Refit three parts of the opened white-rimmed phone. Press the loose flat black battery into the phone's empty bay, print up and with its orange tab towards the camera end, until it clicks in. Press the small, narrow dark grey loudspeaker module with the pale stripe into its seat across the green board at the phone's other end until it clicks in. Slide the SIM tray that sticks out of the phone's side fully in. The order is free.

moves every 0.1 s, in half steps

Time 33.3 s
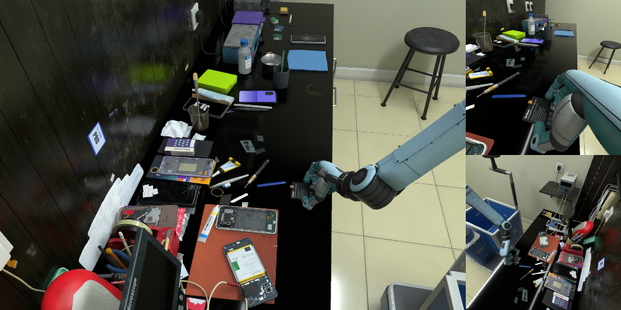C543 R541697419448585510520500598033t519521630i519593631m507552588r488548579l474547571e644572384

Rt499507501i501489499m500500496r500500496l501500497
Rt501511499i502488498
Rt500512498m500500496r500500496l501500497
Rt500512497i501489497m500500496r500500497l501501497
Ri501489496m500500496r500500497l501501497
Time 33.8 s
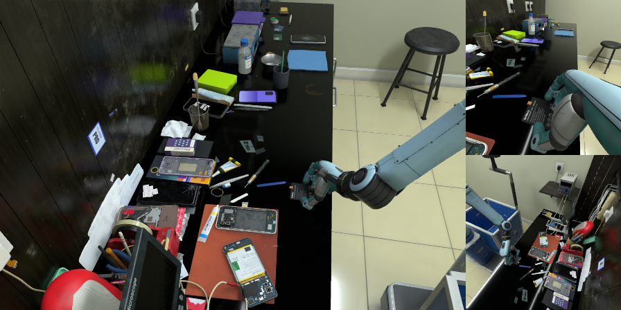C543 R541696419448585510520500598033t519520633i519590633m507552582r488548574l475547567e644572384

Rm500500496r500501497l500500497
hold
Rm500500496r500501497l500500497
R500500500
R498496500m500501497r499501497l500501498
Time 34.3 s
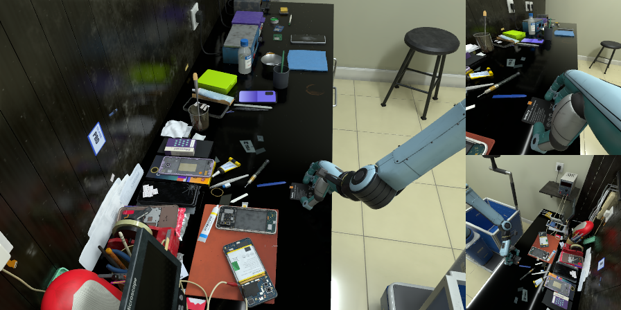C543 R541697419448585510519500598033t519520633i519591633m508552577r489549569l475547562e644572384

R495488497
R487478493
R475468484500498500500m500501499r500502499l500501499
R463464475
R444466465500498498500
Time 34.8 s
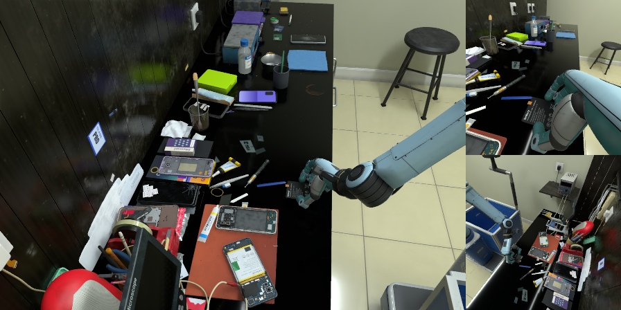C543 R536692416448585510519500598034t519520633i519591633m507554574r488551567l474549561e644571384

R430470456501496496500
R414478446499496496500
R406486442499494496500
R403492439499494496500
R407496440499494496500
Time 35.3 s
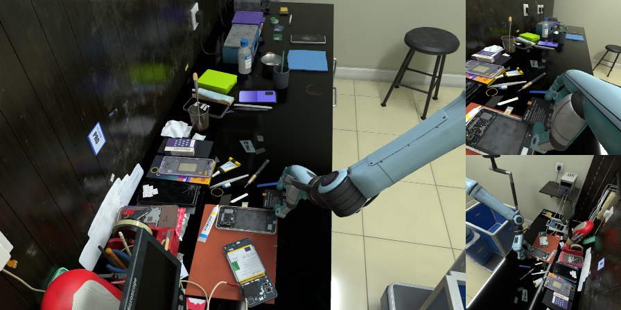C543 R519688405451587508516500599034t519520633i519591633m507554574r488551567l474549561e635576379

R416498446
R426502455
R444504465500498500500
R462502477
R480502487
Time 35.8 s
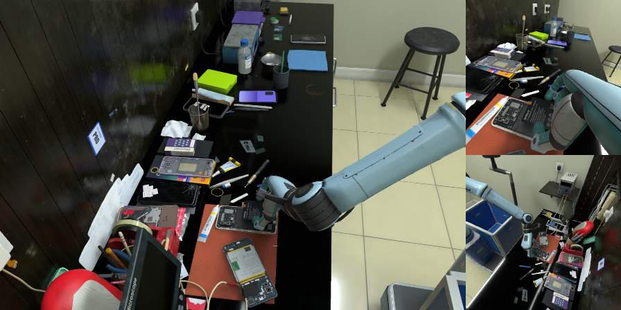C543 R506689397452587507515500599034t519520633i519591633m507554574r488551567l474549561e625583375

hold
hold
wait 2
R497502497
R493506496
R485512493498500500500
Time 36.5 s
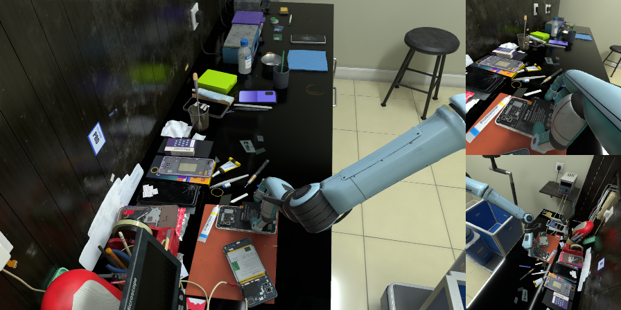C543 R505689397451587507514500599034t519520633i519591633m507554574r488551567l474549561e624584375

R482518490498500498500
R482518490
R487520493
R493516496498500500500
R496512499
